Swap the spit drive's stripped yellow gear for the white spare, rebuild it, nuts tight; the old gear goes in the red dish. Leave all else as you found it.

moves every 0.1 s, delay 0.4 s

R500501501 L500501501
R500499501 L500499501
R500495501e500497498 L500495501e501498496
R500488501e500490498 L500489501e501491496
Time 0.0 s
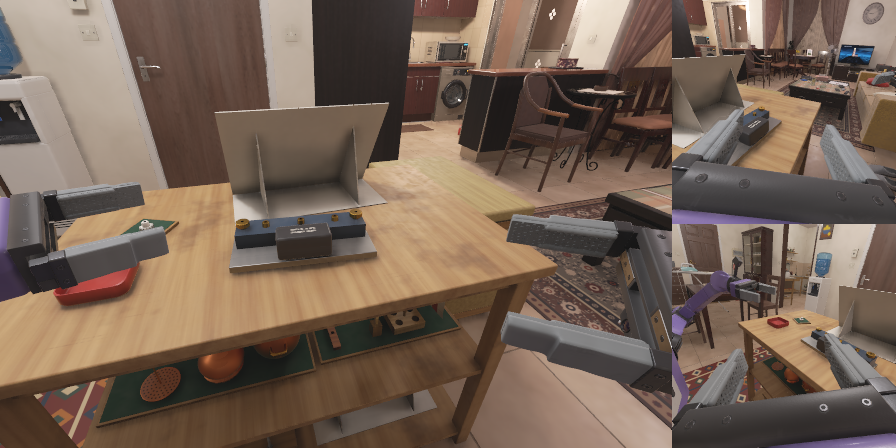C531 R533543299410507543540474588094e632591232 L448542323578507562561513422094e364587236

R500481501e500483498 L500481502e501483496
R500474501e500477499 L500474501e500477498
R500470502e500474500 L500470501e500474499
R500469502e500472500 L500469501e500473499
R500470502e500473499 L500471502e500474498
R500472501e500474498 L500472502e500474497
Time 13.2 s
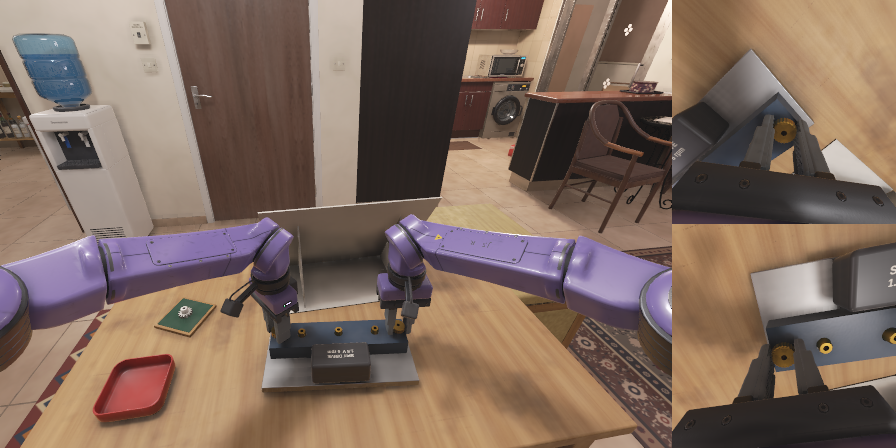C531 R531631360500600500400500493026e582558299 L469631357500600500427500568026e415557299

hold
R500501503500501500510 L501502502500500500510
R500501503500501500509 L501502502500500500509
R500502502
hold
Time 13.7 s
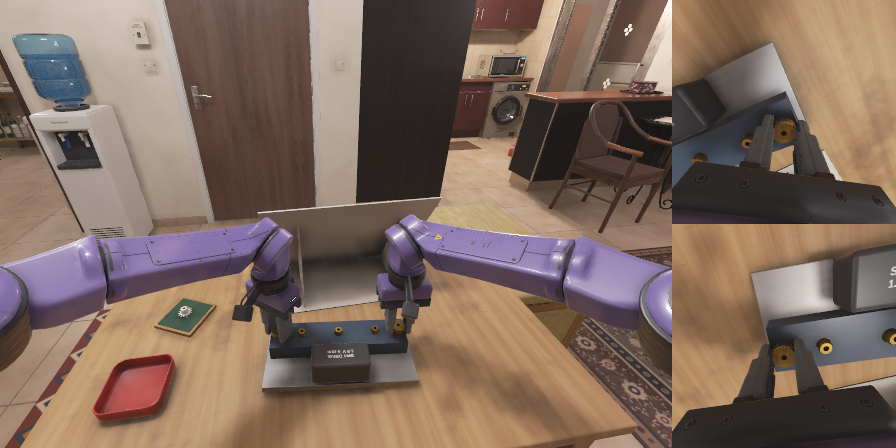C531 R531631360500600500400500493026e582558299 L469631357500600500415500553026e415557299

R500502501500504500500 L499501502500504500500
R500502501500523500500 L499501502500523500500
R500501502500545500500 L500501502500546500500
R500501502500564500500 L500501502500564500500
R499501502500573500500e502490495 L500502501500573500500
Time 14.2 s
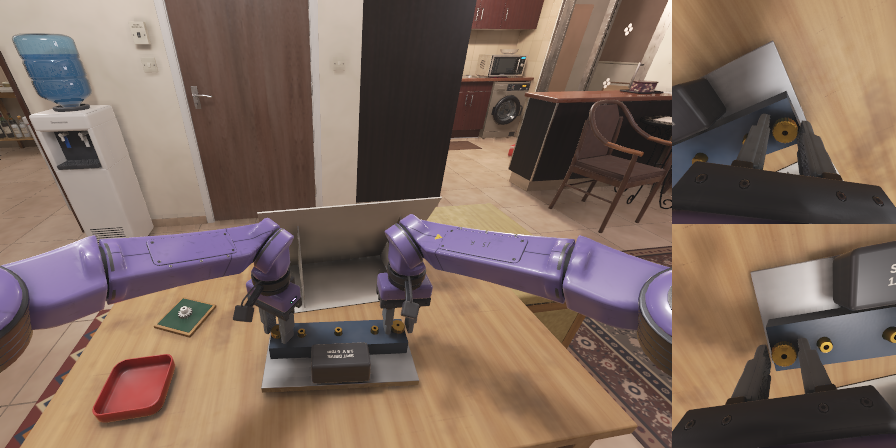C531 R531631360500600500400500493035e581558299 L469631357500600500415500553035e415557299

R499502502499576500500 L500501502500576500500
R499502502499577500500 L500501501500578500500
R500502502500578500500 L500501502500578500500
R500501502500578500500 L501502502500578500500
R500501502500578500500 L501502502500578500500
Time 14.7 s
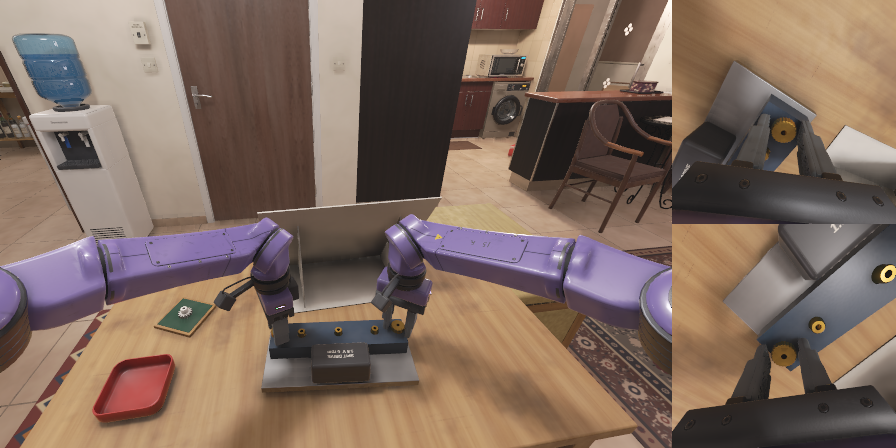C531 R531631360500600500417500556035e581558298 L469631357500600500465500594035e414557299

R500501502500578500500 L500502502500578500500
R500502502500578500500e502489494 L500501502500578500500
R500502502500578500500 L500501502500578500500
R500501501500578500500 L500501501500578500500
R500501501500578500500 L500502501500578500500
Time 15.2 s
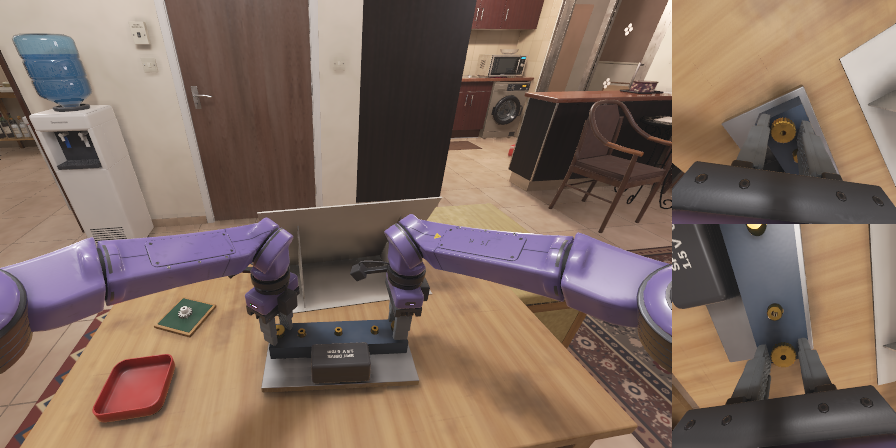C531 R531631360500600500506500600035e580557298 L469631357500600500563500578035e414558299

R500501502500578500500 L500502501500578500500
R500502502500578500500 L500502502500578500500
R500502502500579500500 L500502502500578500500
R500502502499579500500e500488494 L500501502500578500500
R499501501499578500500 L500501502500578500500
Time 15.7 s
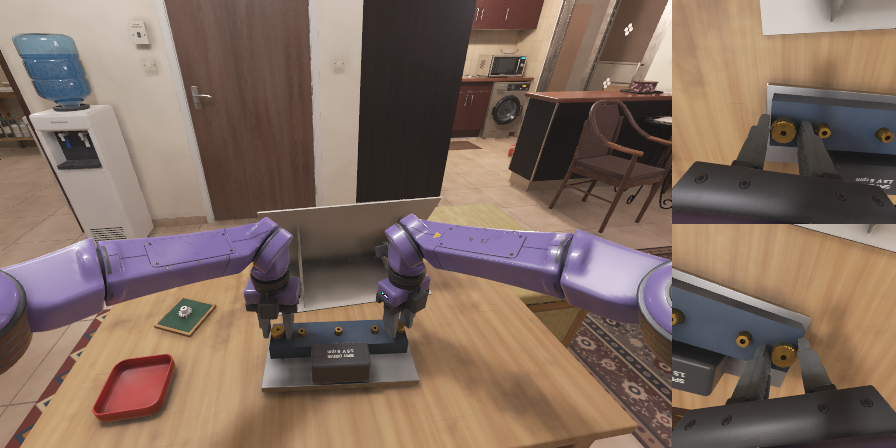C531 R531631360500600500589500546035e579555298 L469630357500600500599500485035e413558300

R499501502500578500500 L500501502500578500500
R500501502500578500500 L500502502500578500500
R500502502500578500500 L500502502500578500500
R500502502500578500500 L501501502500578500500
R500501502499578500500 L501501501499578500500
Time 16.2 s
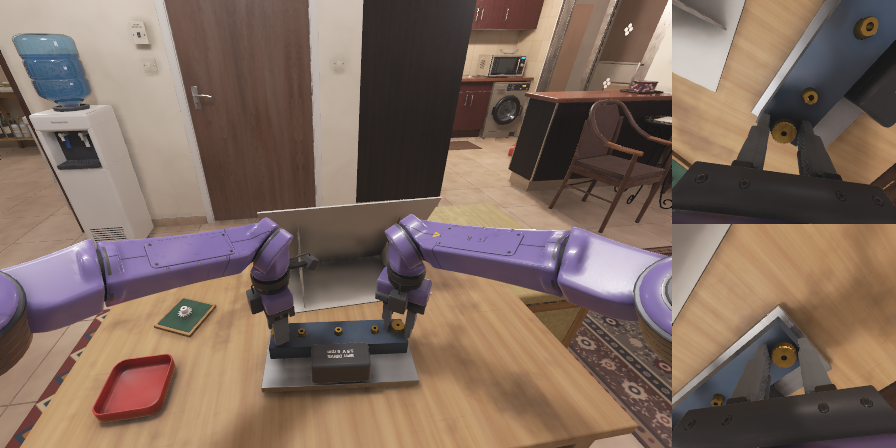C531 R531631360500600500584500446035e578553298 L469631357500600500537500407035e413559300

R499501502500578500500e497485493 L500501501499578500500
R500501502500578500500 L500502501500578500500
R500502502500578500500 L500502502500578500500
R500502501499574500500 L500502502500575500500
R500501502499555500500 L500501502500555500500
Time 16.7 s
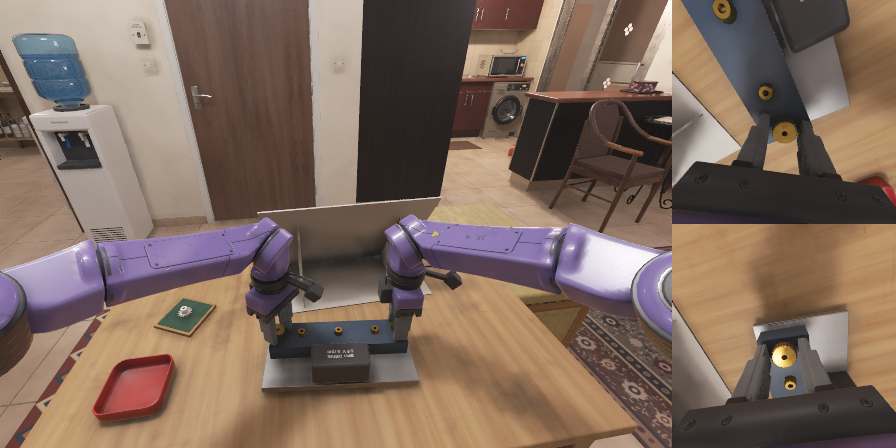C531 R531631360500600500496500400035e577552297 L469631357500600500438500421035e413559300

R500501502500533500500 L500501502500533500500
hold
R499501501500505500465 L500501502500505500465
hold
hold
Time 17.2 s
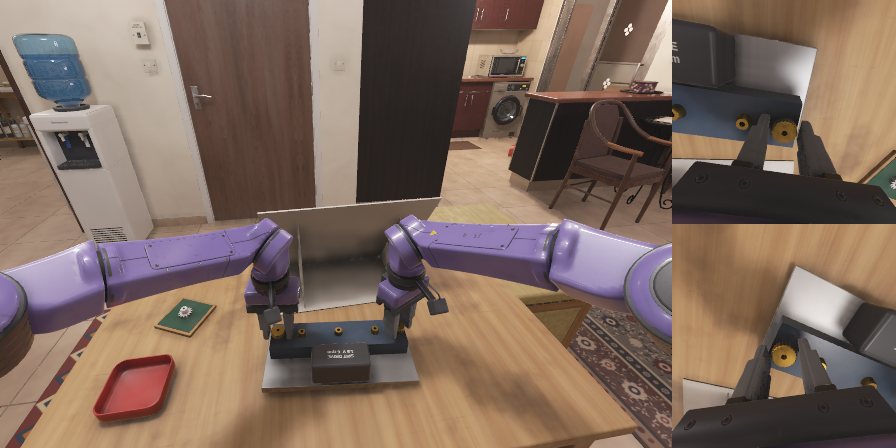C531 R531631360500600500417500444035e574549296 L469631357500600500400500503035e413559300

R500502502
R500502502500496500500 L501502502500496500500
R500502502500477500500 L501502502500477500500
R500502502500454500500 L501502502500455500500
R500502502500436500500 L501502502500437500500e497492495
R500502502500428500500 L501502502500428500500
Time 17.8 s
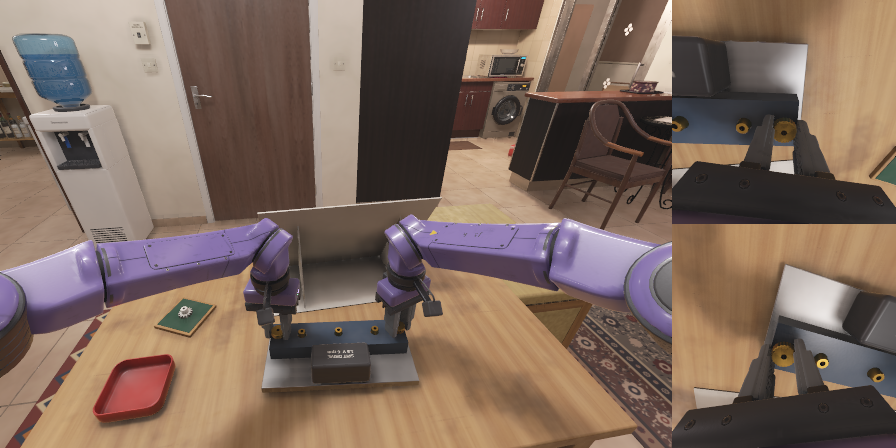C531 R531631360500600500413500450026e574549296 L469631357500600500401500511026e413559300

R500502502500425500500 L501502502500424500500
R500502502500424500500 L501501502500423500500
R500502502500423500500e509497496 L501501502500423500500
R500501502500423500500 L501501502500423500500
R500502502500422500500 L501501502500423500500
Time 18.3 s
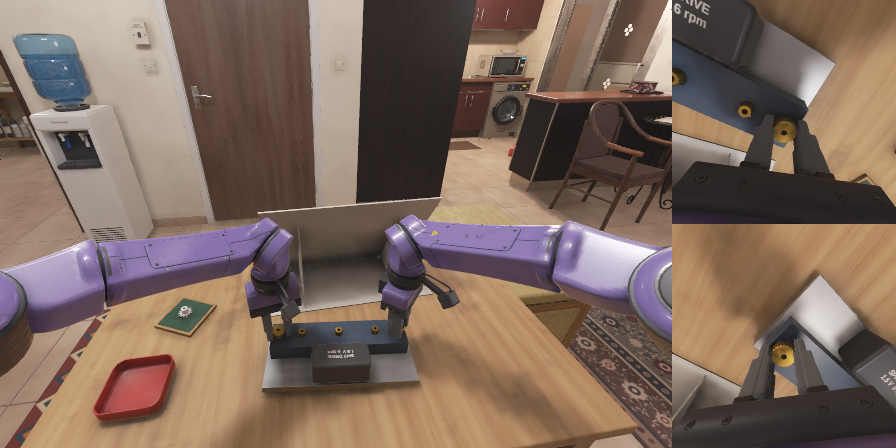C531 R531631360500600500453500412026e576550297 L469631357500600500410500457026e414559300

R500502502500422500500 L501502502500423500500
R500502503500422500500 L501501502500423500500
R500502503500423500500 L501501502500423500500
R500501503500423500500 L501501502500423500500
R500501503500423500500 L501501502500423500500
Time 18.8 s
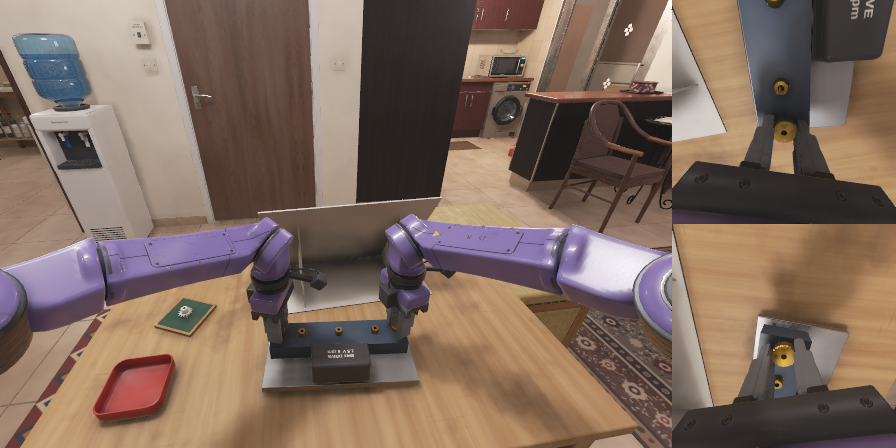C531 R531631360500600500550500414026e577552297 L469631357500600500490500400026e414558300

R500501503500423500500 L501501502500423500500
R500502503500423500500 L501501502500423500500
R500502503500423500500e507495495 L501501502500423500500
R500501503500422500500 L501501503500423500500
R500501503500422500500 L501501503500423500500e497491495
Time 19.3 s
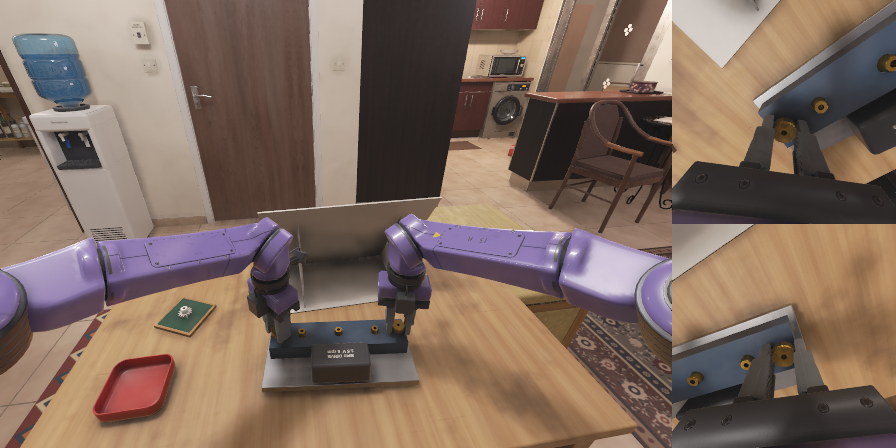C531 R531631360500600500600500499026e579555298 L469631357500600500580500440026e414558300

R500501503500422500500 L501501503500423500500
R500501503500423500500 L501501503500423500500
R499502502500423501500 L500501502500423500500
R499502502500423501500 L500501502500423500500
R499501502500423501500 L500501502500423501500
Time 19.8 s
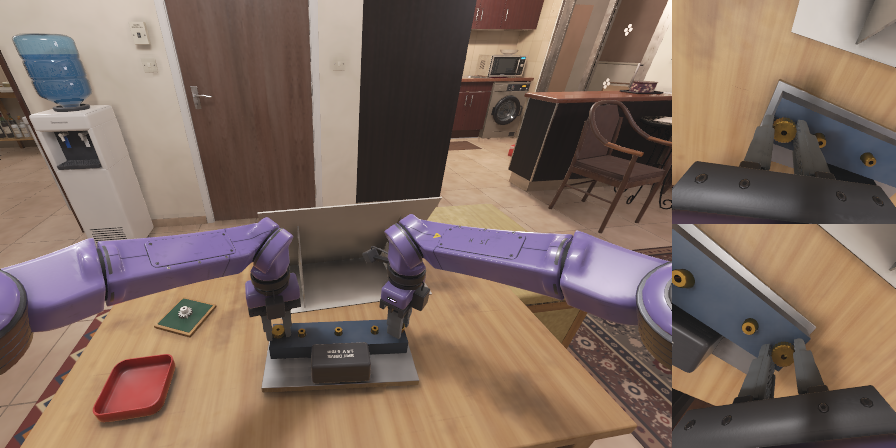C531 R531631360500600500552500585026e580556298 L469631357500600500593500537026e414558300

R499501502500423501500 L500502502500423501500
R499501502500423500500 L500502502500423501500
R500501502500422500500 L500502502500423500500
R500502502500426500500 L500502502500427500500
R500502502500445500500 L500502502500446500500
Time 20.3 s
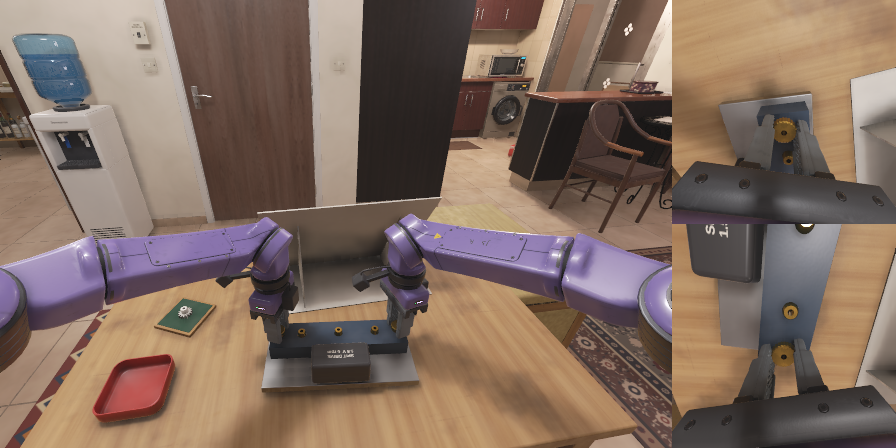C531 R531631360500600500454500589026e581557298 L469631357500600500516500599026e414557299

L500502502500468500500
hold
hold
hold
hold
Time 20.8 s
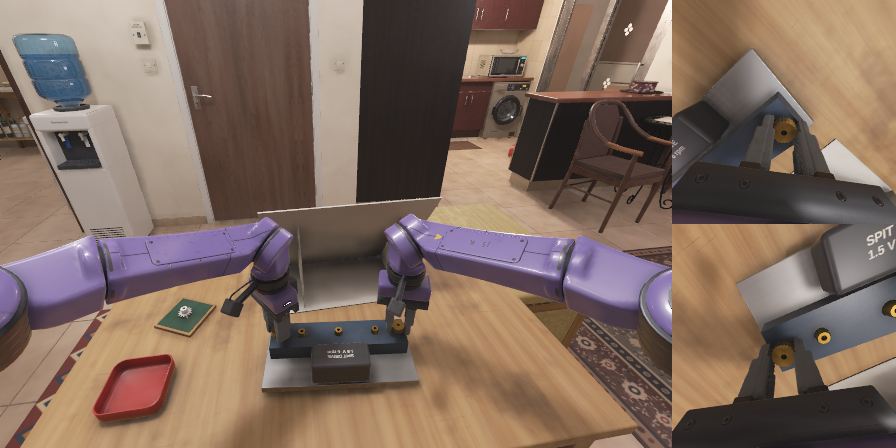C531 R531631360500600500401500511026e581558299 L469630357500600500428500569026e414557299

R500502502500499500510 L500502502500500500510
hold
hold
hold
hold
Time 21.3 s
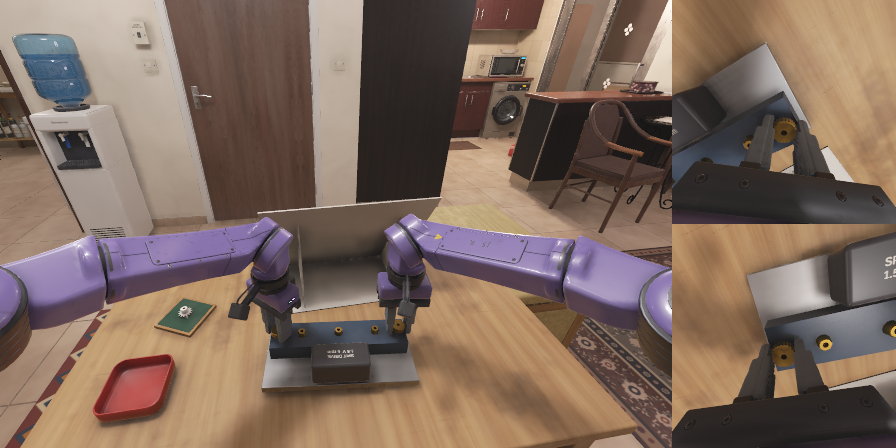C531 R531631360500600500400500499026e581558299 L469630357500600500420500560026e414557299

hold
hold
hold
R499501502500504500500 L500501501500504500500
R499501502500524500500e504492495 L500501501500523500500
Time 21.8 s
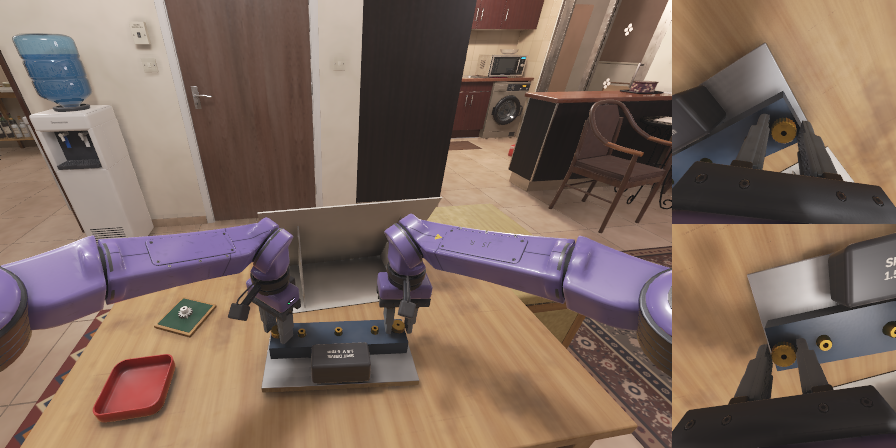C531 R531631360500600500400500499036e581558299 L469631357500600500420500560036e414557299

R500501502500546500500 L501501502500545500500
R500501502500564500500 L501501502500564500500
R500501502500573500500 L500502502500573500500
R499501501500576501500e503490495 L500502502500576500500
R499501501500577501500 L500502501500577500500
R500501501500578500500 L500501501500578500500
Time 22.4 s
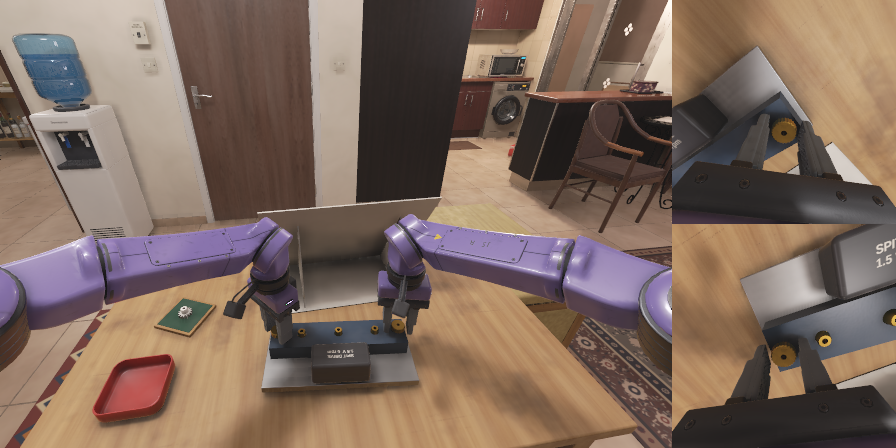C531 R531631360500600500401500517036e581558299 L469630357500600500432500573036e414557299

R500502502499578500500 L500501501500578500500
R500502502499578500500 L500501502500578501500
R500502502500578500500 L500502502500578501500
R500502502500578500500 L501502502500578500500
R500501502500578500500 L501502502500578500500
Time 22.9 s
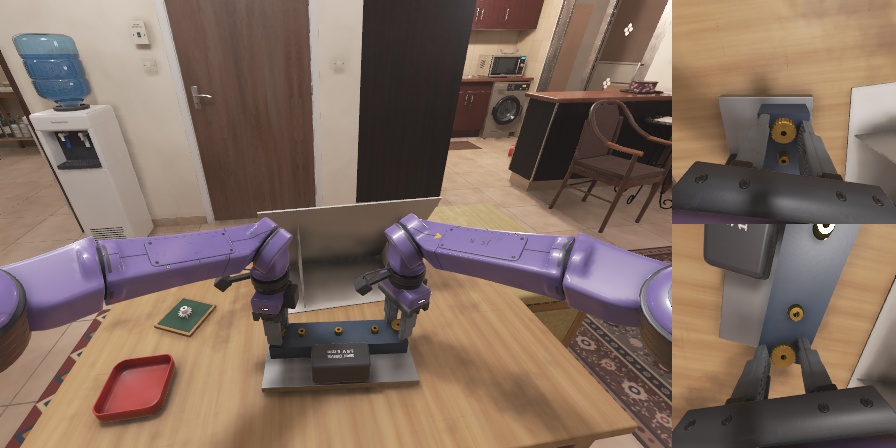C531 R531631360500600500461500592036e581556298 L469630357500600500524500597036e414558299

R500501502500578500500e502488494 L500501502500578500500
R500501502500578500500 L500501502500578500500
R500501502500578500500 L500501502499578500500
R499502502500578500500 L500502502499578500500
R500502502500578500500 L500502502500578500500
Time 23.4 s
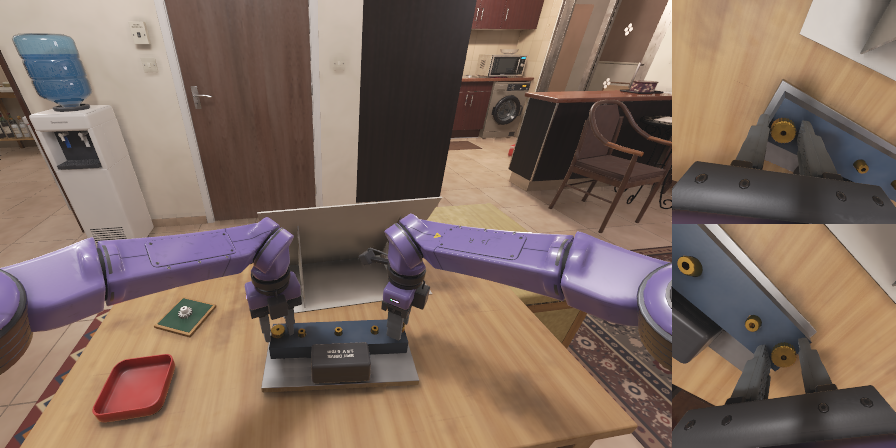C531 R531631360500600500559500581036e580556298 L469630357500600500596500528036e414558300

R500502502499578500500 L500502502500578500500
R500501502500578500500 L500501501500578500500
R499501501500578500500e499487493 L500501501500578500500
R500501501500578500500 L500501501499578500500
R500502502499578500500 L500501502499578500500
